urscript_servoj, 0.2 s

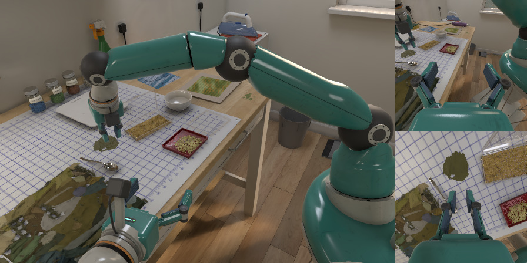R joints 9 51 44 -38 74 -113, 649 -424 78, 11 -31 -94, -94 -34 0, 22. L joints -13 70 45 57 95 70, 531 -131 143, -49 -85 -18, -87 50 0, 96. Torso joints 529. Camera 523 221 527, -14 -79 -60, -98 21 -4
servoj([0.1622, 0.8848, 0.7668, -0.6611, 1.2916, -1.9787]) # right
rq_move(197) # right
servoj([-0.2276, 1.2199, 0.7905, 0.9903, 1.6571, 1.2140]) # left
rq_move(1) # left
set_torso([0.529])

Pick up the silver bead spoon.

servoj([0.1507, 0.8441, 0.8781, -0.6610, 1.1169, -2.2204]) # right
servoj([-0.2274, 1.2204, 0.7894, 0.9903, 1.6575, 1.2146]) # left
